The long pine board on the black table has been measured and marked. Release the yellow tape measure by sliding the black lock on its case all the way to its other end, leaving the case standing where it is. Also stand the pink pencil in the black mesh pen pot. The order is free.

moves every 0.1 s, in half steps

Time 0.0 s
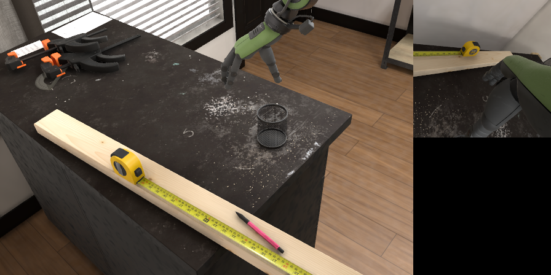C542 R516640453500600500400500497096t515488623i521606624m504606625r487607622e567526473

hold
Rm500498500
Ri498500500m500481499r500489501
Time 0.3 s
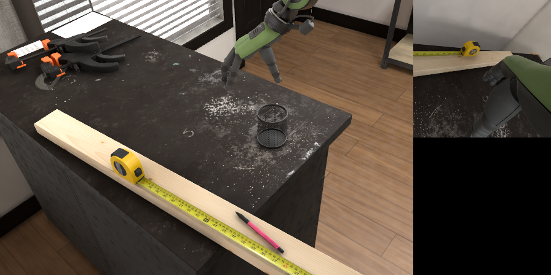C542 R516640453500600500400500497096t515488623i521606624m504605625r487606622e567526473

Ri496500500m500456485r500458494
Ri495500500m502444462r502436467
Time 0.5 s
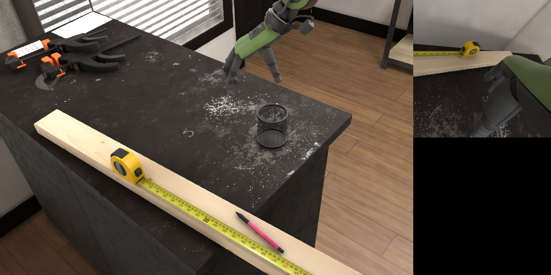C542 R516640453500600500400500497092t515488623i519606624m504585623r487591622e567526473

Rm502458456r503448447
Ri498500500m502481468r502477457
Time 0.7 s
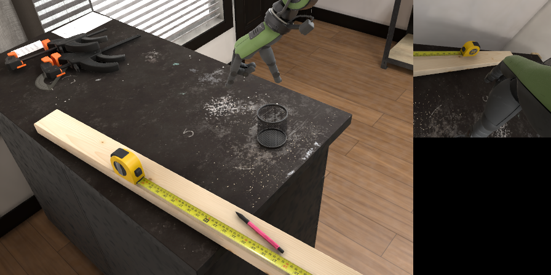C542 R516640453500600500400500497072t515488623i516604624m506545586r490540581e567526473

Rr501496478
Rm500499494r500499493
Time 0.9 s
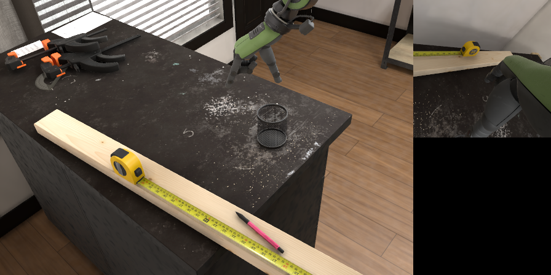C542 R516640453500600500400500497071t515488623i516605624m506543578r490540571e567526473

Rt500501500i500499500m500500495r500500495
R506496515501500504500t500509501i499491501r500501496
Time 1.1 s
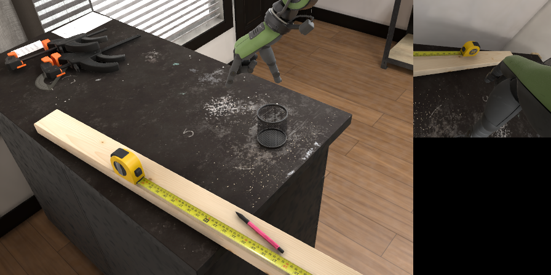C542 R516640454500600500400500497070t515489623i516604624m506543575r490540568e567526473

R517492541503498509500t500513501i500488501
R527490562506496515500t500514500i500485496
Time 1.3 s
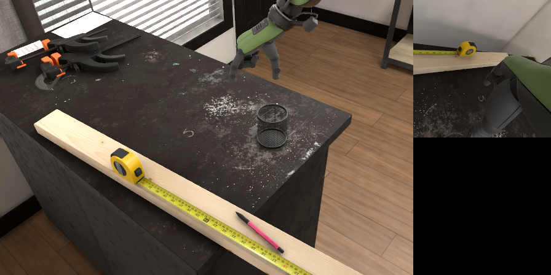C542 R518639459495600502400495496056t515498624i515595625m506543574r490540566e572528480

R533492573506496521500t500512494i500486490
R533498573506498523500t500513486i501486483
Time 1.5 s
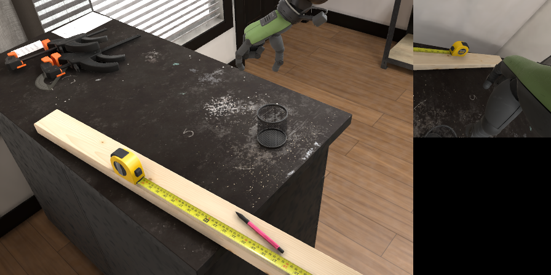C542 R520638465489599503401489495045t515504623i515586621m506543574r490540566e585534492

R528504564509498524500t501511484i501489487
R521510550509500524500t501510488i501490493
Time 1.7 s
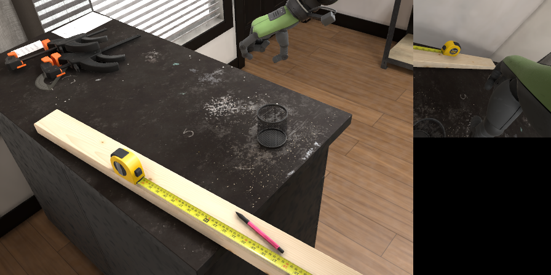C542 R524639474477597507403478494031t516514610i516576609m506543574r490540566e600546502

R515516539509502524500t501512494i501490498
R509524529511504524500t501510498i501494500
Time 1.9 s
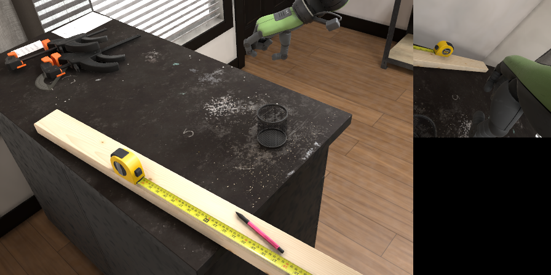C542 R525641478469594510405469494021t517521607i517570608m506543574r490540566e615561507

R502530516511506524500t501510499i501495500
R491536503512508521500t499500499i500498499
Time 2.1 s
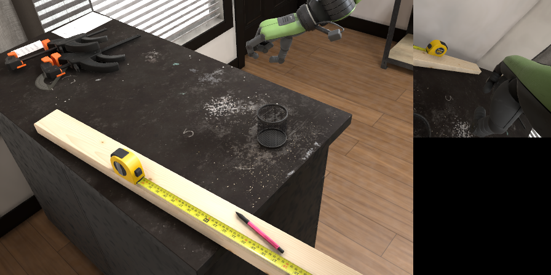C542 R525643479463592514407463495016t517525607i517569608m506543574r490540566e626579506

R481540488513510517500t500504498i501491496m500500498r500500498
R470544471512510510500t500499500i500498500m500500501r500499500
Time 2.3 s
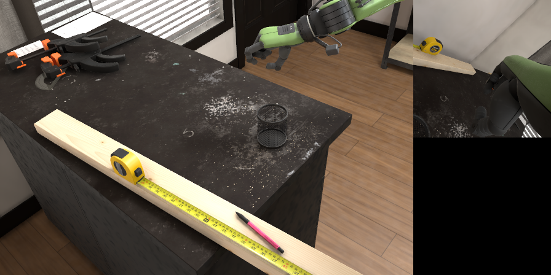C542 R523647479458588519410457496014t516525606i517566607m506543574r490540566e632599498

R459548453512508504500t501502500m500500501r500500501
R450552435509506497500t500501500i500499501m500500501r500500501
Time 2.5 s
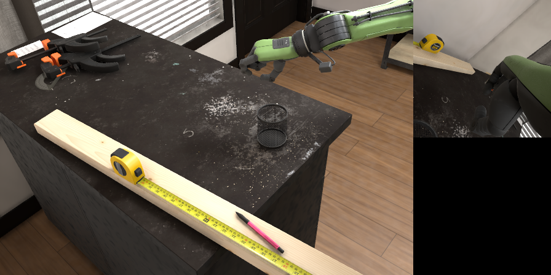C542 R517654473457587526410456498012t517527606i518565608m506543574r490540566e632618486

R446556418508504488500t501509497i502491496m500500497r500501498
R449558404506498481500t500502500i500498499m500501500r500500499
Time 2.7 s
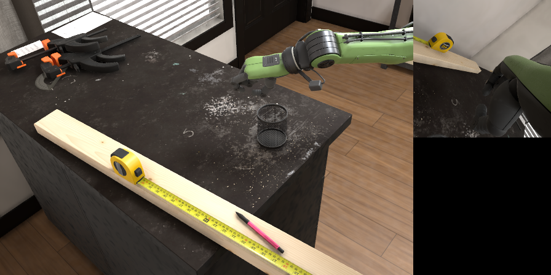C542 R511660464462588528408461497005t518531605i519560605m506543572r490541565e626632469

R455558397502492476500t500499501i499503501r500500501
R464556392498488473500m500500502r500500501
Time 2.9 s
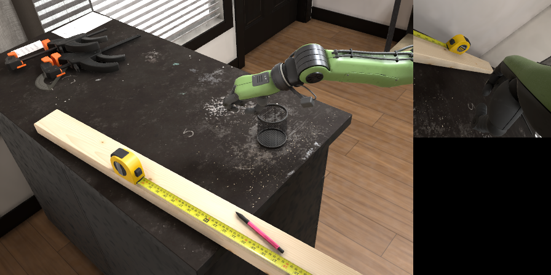C542 R507666453470592527405470494009t517530606i518563607m506544574r490540566e618640454

R473552386496484472500
R480546382494482472500
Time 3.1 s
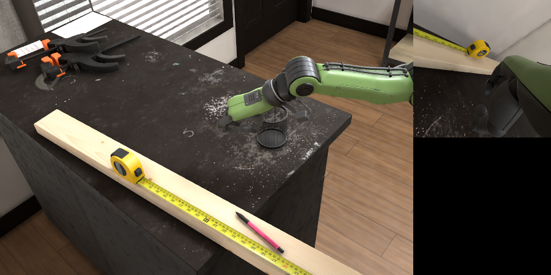C542 R504672440478595524403481488011t517528606i518565607m506543574r490540566e611643441

R484540382492480473500
R490538380492478473500
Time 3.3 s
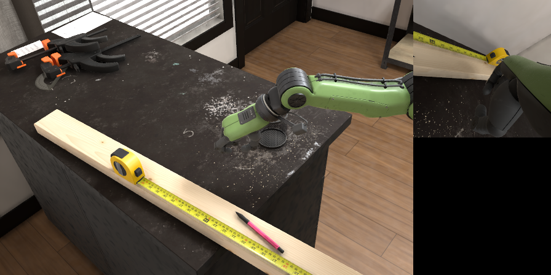C542 R503675431484597521402488483011t517528606i517565608m506543574r490541566e606643431

R495536376490476474500
R500530379491476476500
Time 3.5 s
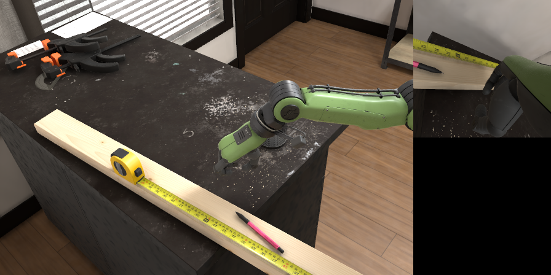C542 R503680414495599515404499472011t517528606i517565608m506543574r490541566e601642422

R502524384490476478500
R504520401491480482500
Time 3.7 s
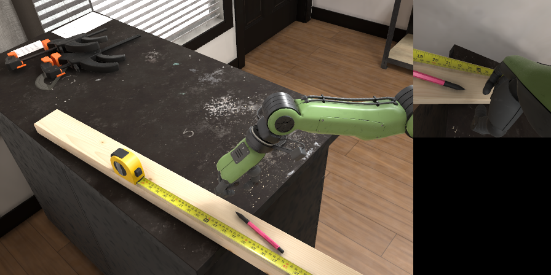C542 R503682405500599513406504466011t517528606i517565608m506543574r490541566e597641414

R507514421493484486500
R505506451497490491500
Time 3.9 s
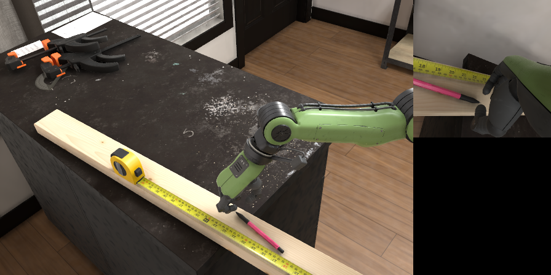C542 R504684395505599510409509459011t517528606i517565608m506543574r490541566e595639409

R503502480
hold
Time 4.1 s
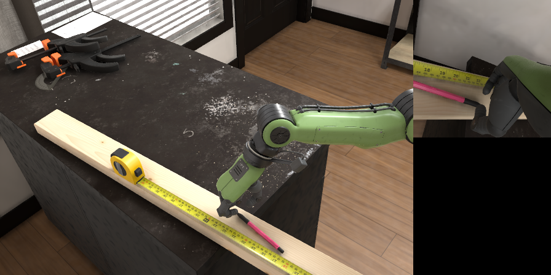C542 R504684394506599510410510458011t517528606i517565608m506543574r490541566e594638408

R501500497500500500500
hold
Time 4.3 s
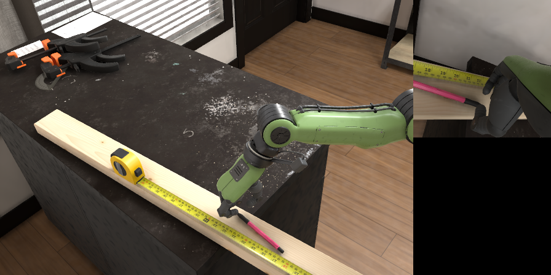C542 R504684393506599510410510458011t517528606i517565608m506543574r490541566e594638408

R500508500501496504500
R498522501505490509500
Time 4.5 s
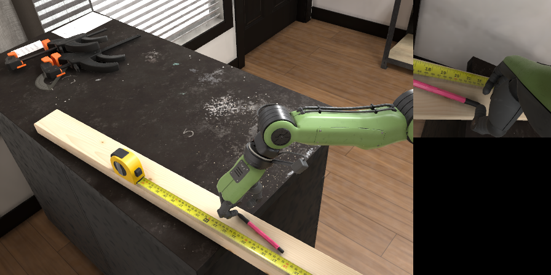C542 R504685393504599511411509456011t517528606i517565608m506543574r490541566e594638408

R498530501508488510500
R498528501507490508500
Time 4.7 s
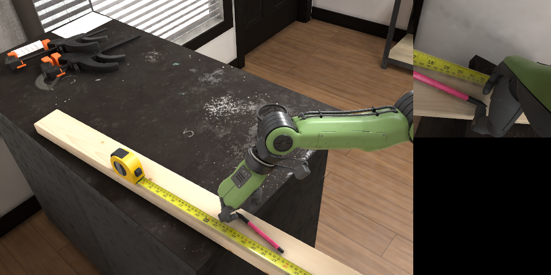C542 R503689394500599514412507452011t517528606i517565608m506543574r490541566e595639408

R501520502504494505500
hold
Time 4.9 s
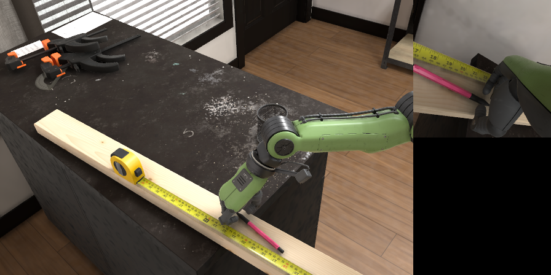C542 R503690394498599515413506451011t517528606i517565608m506543574r490541566e596639408

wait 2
R500500500
R500504500501498502500
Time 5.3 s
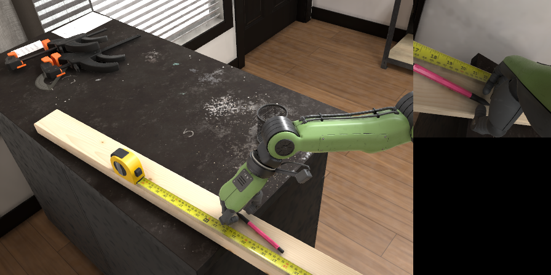C542 R503690394498599515413506451011t517528606i517565608m506543574r490541566e596639408

R500506500
R499508498501498502500
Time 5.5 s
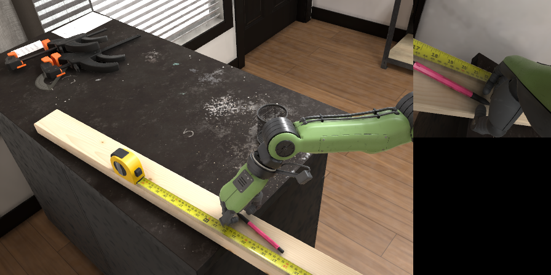C542 R503691394497599516413506450011t517528606i517565608m506543574r490541566e597639408

R497506499501498502500
R500506500501498502500
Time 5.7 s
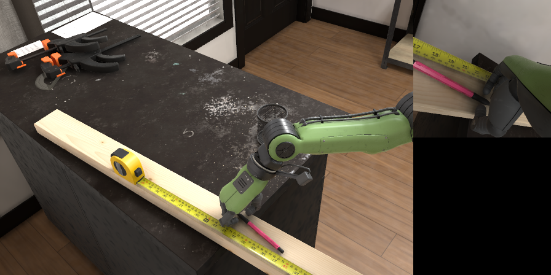C542 R503692394497599516414505450011t517528606i518565607m506543574r490541566e597639408

R500508500503498501500i500501501
R500500500500500500500
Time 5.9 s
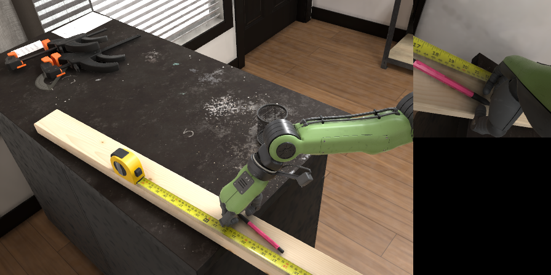C542 R503692394495598517414504449010t517528606i518564607m506543574r490541566e597639408

hold
Ri499502501
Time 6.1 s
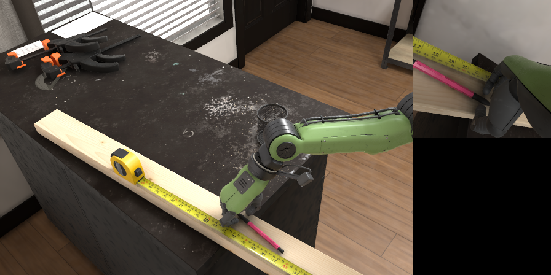C542 R503692394496599516414504450011t517528606i518565607m506543574r490541566e597639408

hold
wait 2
R500502500502498499500t500503500i500498501
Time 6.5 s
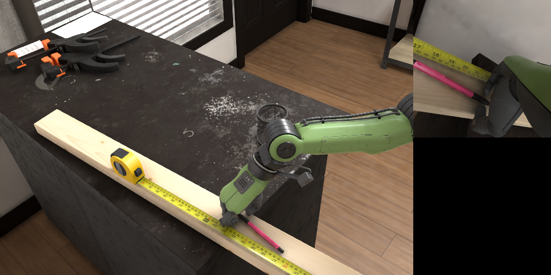C542 R503692394496599516414505450011t517528606i517565607m506543574r490541566e597639408

Rt500505500i500496500
Ri500495500
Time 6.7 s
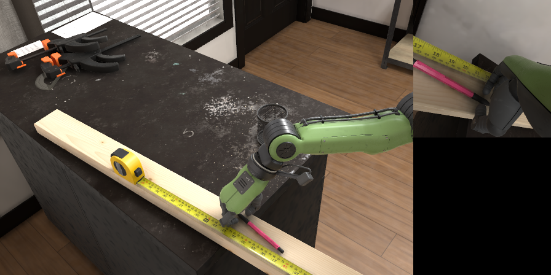C542 R503691394495598517414505449010t517529606i517565608m506543574r490541566e597639408

R501502502500500500500i500495500
Rt500502500i500495500
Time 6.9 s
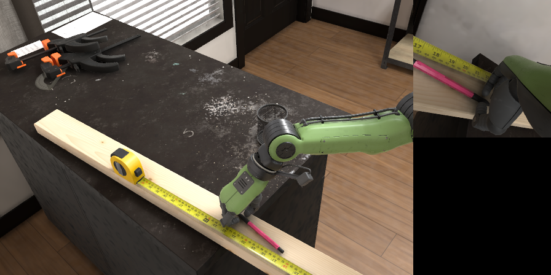C542 R503692394495598517414505449004t517533606i518561608m506543574r490541566e597639408

Ri500495500
Rt500502500i500495500
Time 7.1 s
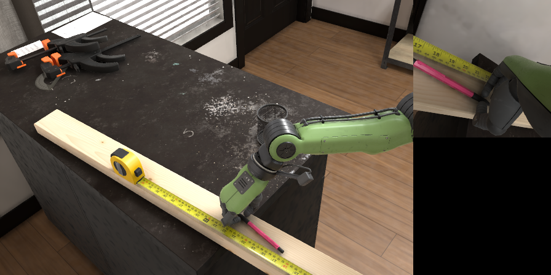C542 R503692394495598517414505449002t517534606i518559608m506543574r490541566e597639408

Rt500503500i500495500
Ri500495500
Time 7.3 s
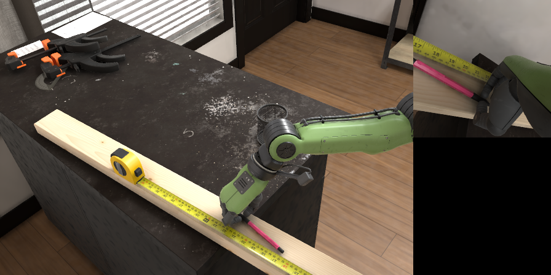C542 R503692394495598517414505449000t517535607i519556608m506543574r490541566e597639408

Rt500499500i500499500
Rt501501498i501498498m500500499r500500499
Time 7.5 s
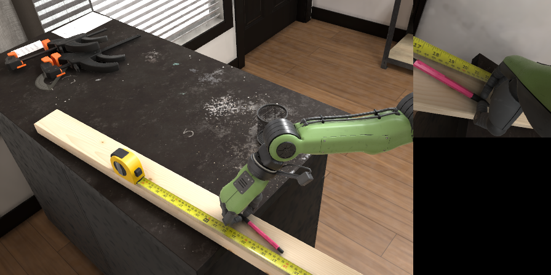C542 R503691394495598517414505449000t517535607i519556608m506543574r490541566e597639408

Rt501503497i501497497m500500497r500500497
hold
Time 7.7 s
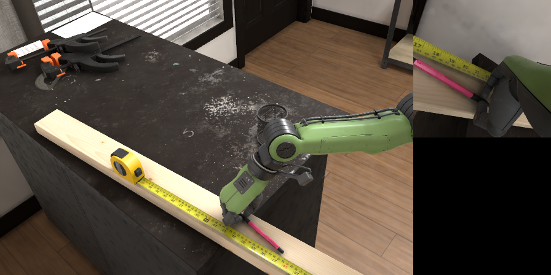C542 R503692394496598517414505449000t518535606i519555607m506543573r490541565e597639408

Rt500504499i500496499m500500497r500500497
Rt500505499m500500497r500500497
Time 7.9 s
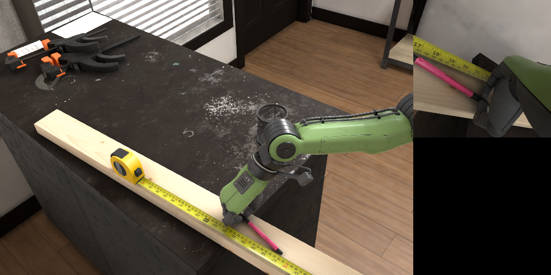C542 R503692394496598517414505449000t518535605i519555607m506543571r490541563e597639408

Rt500505498i501495498m500500497
Rt500506497i501494497m500500497r500500497
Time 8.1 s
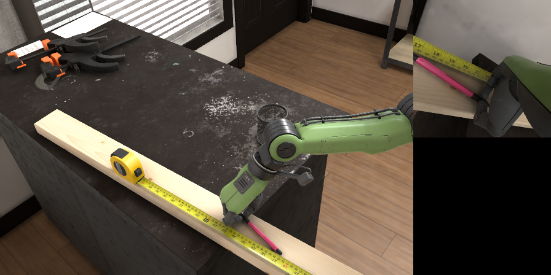C542 R503692394495598517414505449000t518535606i519555608m506543569r490541561e597639408

Rm500500497r500501497
R500494500499504496500
